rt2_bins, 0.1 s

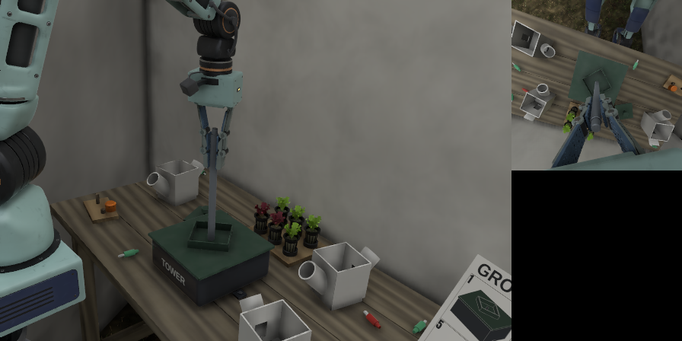R 435 -23 285, 2 0 -100, -47 89 -1, 14. Base. Camera -161 -701 653, 67 63 -40, 70 -71 7

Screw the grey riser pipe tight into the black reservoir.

0 128 128 128 128 129 128 163 128 128 128
